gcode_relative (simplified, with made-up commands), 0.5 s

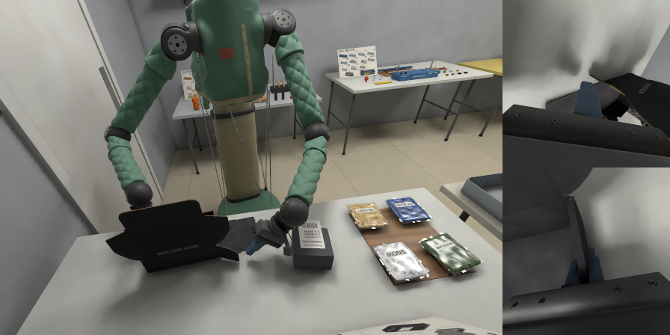R 676 -506 27, 56 -5 -83, -9 -100 0, 9. L 804 -169 40, -7 -71 -70, -7 -69 72, 0. Base. Camera 1260 -243 709, -80 19 -58, 28 96 -8

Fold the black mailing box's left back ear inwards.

T1 G91 G1 X-0.3 Y-0.5 Z-0.1 A0.0 B0.0 C0.0 S0.0
T2 G91 G1 X-18.6 Y-41.6 Z-6.0 A-1.6 B-1.1 C1.6 S0.0
M100 (base) -0.2 0.4 0.1
